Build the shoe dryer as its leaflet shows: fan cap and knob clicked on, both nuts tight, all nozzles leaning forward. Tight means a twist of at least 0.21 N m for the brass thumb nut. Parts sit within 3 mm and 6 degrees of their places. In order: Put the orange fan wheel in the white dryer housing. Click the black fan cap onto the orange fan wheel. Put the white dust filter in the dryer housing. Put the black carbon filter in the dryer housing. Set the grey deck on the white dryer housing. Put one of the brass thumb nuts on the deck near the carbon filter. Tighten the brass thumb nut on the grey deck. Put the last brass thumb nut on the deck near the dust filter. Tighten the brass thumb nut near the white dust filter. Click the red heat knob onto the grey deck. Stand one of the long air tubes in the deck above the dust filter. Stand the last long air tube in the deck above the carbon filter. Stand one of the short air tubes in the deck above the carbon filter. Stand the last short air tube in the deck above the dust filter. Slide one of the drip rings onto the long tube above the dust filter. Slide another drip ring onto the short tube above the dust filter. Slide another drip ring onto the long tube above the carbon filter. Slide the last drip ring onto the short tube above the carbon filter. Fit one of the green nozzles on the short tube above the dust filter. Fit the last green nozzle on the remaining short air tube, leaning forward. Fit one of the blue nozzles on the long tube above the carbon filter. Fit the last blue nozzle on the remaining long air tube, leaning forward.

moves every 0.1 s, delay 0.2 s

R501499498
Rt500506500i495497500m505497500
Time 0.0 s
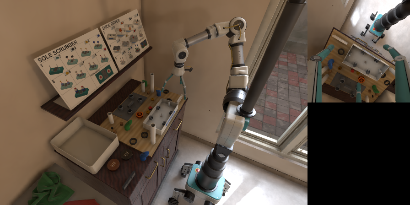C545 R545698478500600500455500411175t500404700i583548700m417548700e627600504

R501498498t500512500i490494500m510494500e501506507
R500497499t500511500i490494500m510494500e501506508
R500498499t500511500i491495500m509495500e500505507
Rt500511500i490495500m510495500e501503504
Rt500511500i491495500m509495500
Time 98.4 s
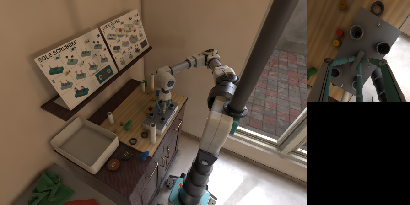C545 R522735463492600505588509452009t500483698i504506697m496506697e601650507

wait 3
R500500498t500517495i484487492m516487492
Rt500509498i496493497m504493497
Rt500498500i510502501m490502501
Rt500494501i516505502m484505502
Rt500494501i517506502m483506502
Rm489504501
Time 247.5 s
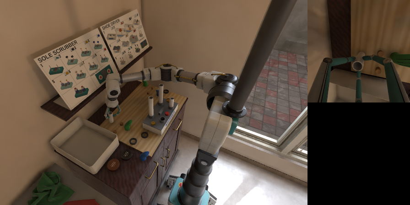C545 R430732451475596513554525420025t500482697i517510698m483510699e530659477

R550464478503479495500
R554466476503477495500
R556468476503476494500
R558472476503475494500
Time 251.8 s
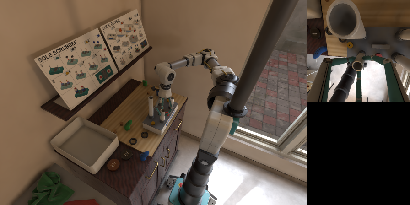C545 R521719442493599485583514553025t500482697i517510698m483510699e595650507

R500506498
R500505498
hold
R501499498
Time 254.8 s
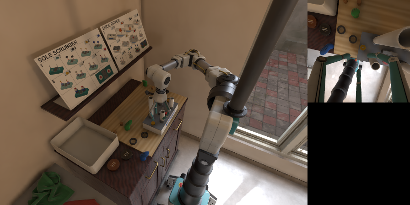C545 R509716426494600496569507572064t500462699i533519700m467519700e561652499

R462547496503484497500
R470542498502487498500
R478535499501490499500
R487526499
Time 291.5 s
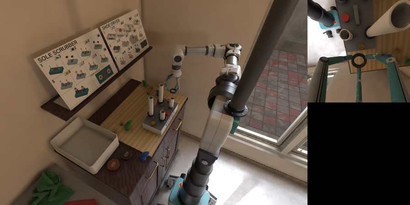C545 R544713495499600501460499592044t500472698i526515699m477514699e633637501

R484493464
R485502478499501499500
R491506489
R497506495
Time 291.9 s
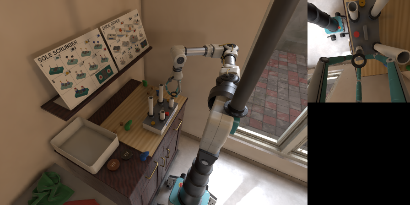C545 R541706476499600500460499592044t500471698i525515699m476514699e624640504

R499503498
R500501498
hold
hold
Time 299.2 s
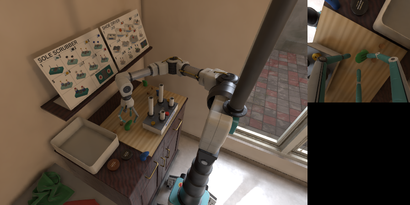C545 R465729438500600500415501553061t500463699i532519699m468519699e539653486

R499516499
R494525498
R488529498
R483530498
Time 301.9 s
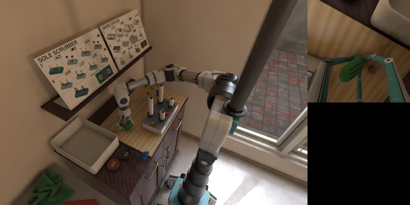C545 R458751438499600500415499552033t500479698i521512699m480512699e535663480

R509472495500503500500t500524492i469482487m531480486
R522461490500506500500i468482486m532480485
R536457485500509500500t500525491
R547456482500511500500
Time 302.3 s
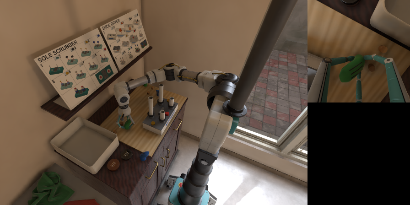C545 R459745437499600500416499554033t500479698i521512699m480512699e537659483

R554457480500513499500
R557459480500514499500
R558460482500515498500
R559461487501515498500
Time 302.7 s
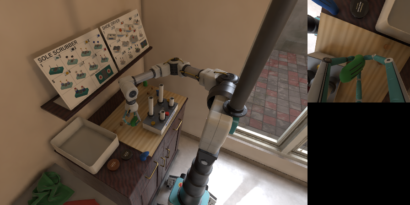C545 R474731432498600501423498564033t500479698i521512699m480512699e543655488

R560461496500514498500
R559461507500513499500
R556464517499513499500
R553470525499512499500
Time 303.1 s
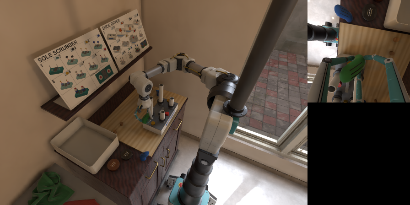C545 R495717428499600501436498577033t500479698i521512699m480512699e552650495

R546478526500510499500
R539487524500508499500
R528497517500505499500
R516504509
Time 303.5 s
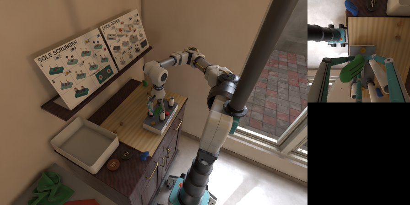C545 R514706436499600501448499586033t500479698i521512699m480512699e570645503

R506507503500501499500
R501505500
Rt500524492i467481485m533479485
R501500498
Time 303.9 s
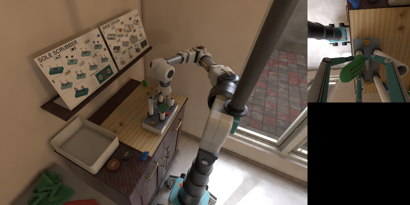C545 R522707441499600500452499588033t500479698i521512699m480512699e580644506

hold
hold
hold
R500499498501501500500
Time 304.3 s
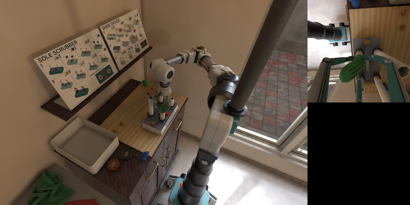C545 R522708441500600500452500588033t500479698i521512699m480512699e580645506

R500501498502504499500
R500502497502505499500
R499502497502505499500
R500503498501504499500
R500504498
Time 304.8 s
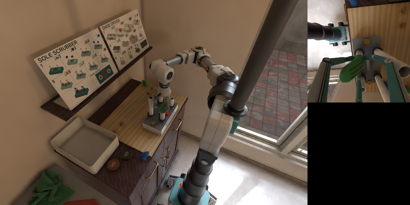C545 R521708441501600502457498590033t500479698i521512699m480512699e578645505

R501505499
R501505498
R501505498
R500505498
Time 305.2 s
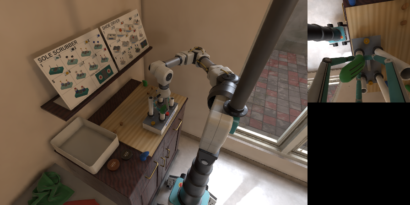C545 R521710441502600503459498591033t500479698i521512699m480512699e578646505

R500505498
R500505499
R500505499
R501505499
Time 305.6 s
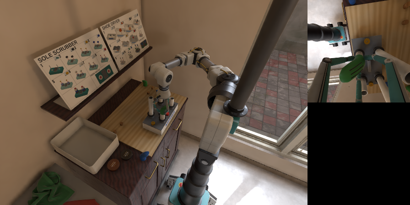C545 R521713441502600503459498591033t500479698i521512699m480512699e578647505

R501505498
R501505498
R500504498
hold
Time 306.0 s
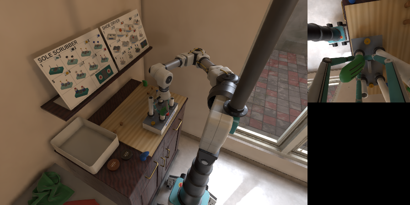C545 R522715441502600503459498591033t500479698i521512698m480512699e578648505

R501499498
hold
hold
hold
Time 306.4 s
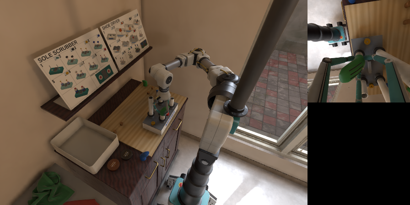C545 R521715441501600503459498591033t500479698i520512698m480512699e578648505

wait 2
Rt500514496i480488493m521486492
R500500498t500502499i496498499m504498499
Rt500499500i501500500m499500500
Rt500499500i501501500m499501500
Rt500499500i501501500m499500500
R500500499t500498500i501501500m498501500
Rt500491500i506503500m493503500
Rt500488501i509505501m490505501
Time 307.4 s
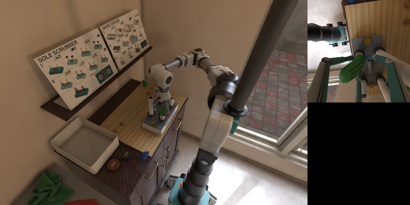C545 R521715441502600503459498591038t500476698i523514699m478514699e578648505

Rm493504500
Rt500495501
hold
R501493498m499500500
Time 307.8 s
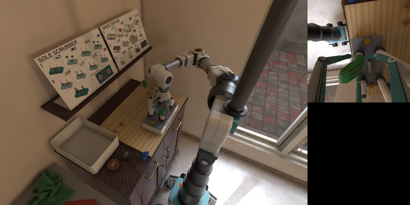C545 R521715441502600503459498591060t500464699i532519700m468519699e578648505

R501484498
R505475496
R511469492
R518463489
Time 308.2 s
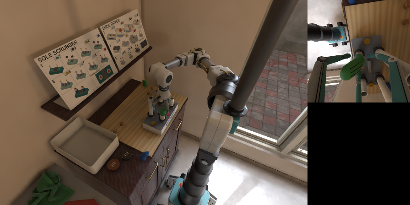C545 R522711441501600503459498591061t500463700i532519700m468518699e578646505

R522458488
R515458503501505500500
R503462526502511499500
R490469547502516498500
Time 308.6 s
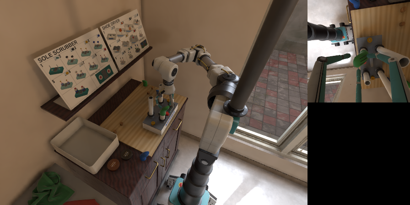C545 R528699438501600503459498591061t500463700i532519700m468518699e578642506

R482475559503519498500
R477481563504520499500e522490503
R475485564506520500500
R475490564506520500500
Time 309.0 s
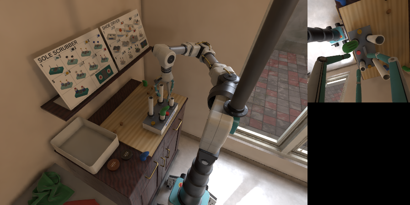C545 R524688456503600505478496597061t500463700i532519700m468518699e586637507

R475496565507521500500
R477504566507521501500
R479511566506521502500
R481519564506520503500
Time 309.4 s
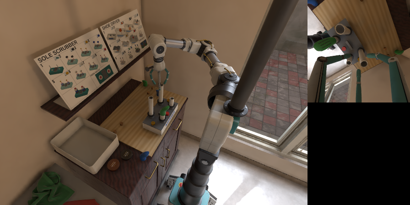C545 R515685480506599510504490599061t500463700i532519700m468518699e589635507

R484526562506519503500
R485535558506517503500e503500501
R487543553506516502500e500502500
R488548549506515502500
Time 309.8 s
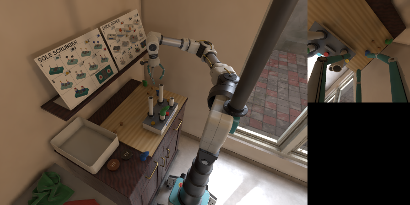C545 R508693504507599514529485595061t500463700i532519700m468518699e589637507

R488553545507513501500
R487555543507512501500
R486556542507511501500
R484553543506512502500
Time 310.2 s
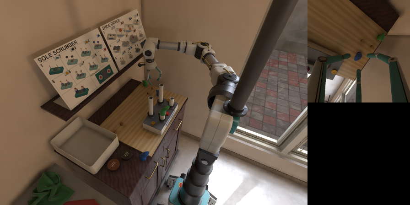C545 R503713525510598519548478585061t500463700i532519700m468518699e585640507

R481548545506512504500
R477534545505512508500
R475517543503512511500
R474501538502511514500
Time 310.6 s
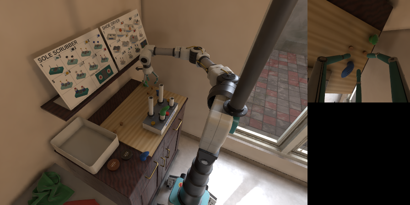C545 R497729540511597523559475577061t500463700i532519700m468518699e578645505

R476490531500509515500
R480488522500506513500
R486493514500504510500
R492498507
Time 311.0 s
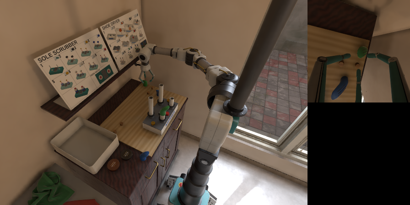C545 R487730555497597523573487567061t500463700i532519700m468518699e571648503

hold
hold
hold
hold
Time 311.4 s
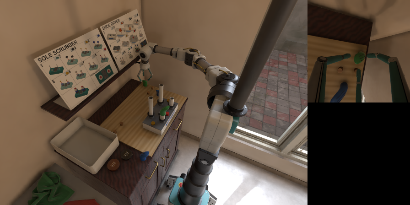C545 R484730557493597523575490566061t500463700i532519700m468518699e571648503

hold
R499506498500502501500
R499515499500504501500
R500524504
R503528510
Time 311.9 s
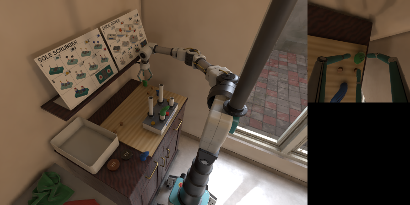C545 R484731557492597523576490565061t500463700i532519700m468518699e570650503

R505529515
R506528516
R504525511
R503522505t500503500i498498500m502499500
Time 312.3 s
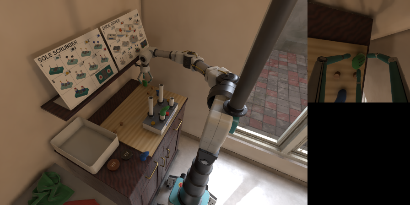C545 R485740561493597523577491563061t500463700i532519700m468518699e568653501

R502516500t500509500i493496500m507496500
R502511499t500512500i490494500m510494500
R501505498t500512500i489494500m510494500
Rt500505500i495497500m504498500
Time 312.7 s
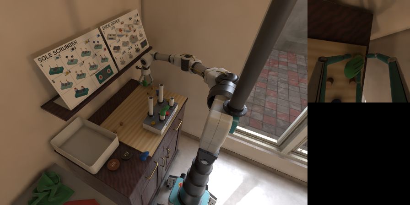C545 R485750564493597523577491563050t500469700i527516700m472516699e564658499

Ri499500500
Rt500510497i487492496m513492496
Rt500521493i474484490m526485490
Rt500528489i465480484m535480485
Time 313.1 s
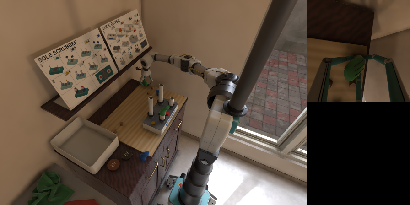C545 R485751564493597523577491563038t500476700i522513700m477513700e564658499

Rt500527490
Rm534479485
Rt500524492i467479485
hold
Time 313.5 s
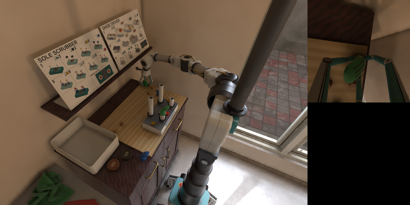C545 R485751564493597523577491563033t500479698i519512699m479513699e564658499

R502497497
hold
hold
hold
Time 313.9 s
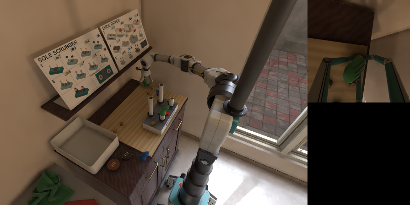C545 R486751564493597523577491563033t500479698i520512699m479513699e564658499

hold
R502489496
R504479493500498500500i466481485m533478485
R512470482500494500500
R522467470499488499500
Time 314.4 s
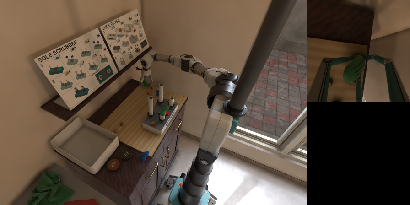C545 R486749564493597523577491563033t500479698i520512699m479513699e565658500

R531468458498483499500
R536469452497480498500
R538470448497478498500
R538470448497477497500
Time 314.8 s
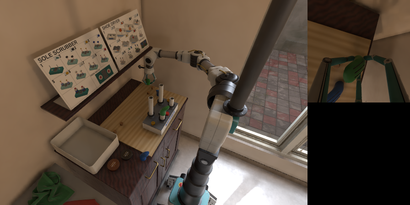C545 R495737551489597521564490577033t500479698i519513699m479513699e587651506

R538471447497476497500
R537472447497476498500
R538473447497476498500
R538473447497477498500
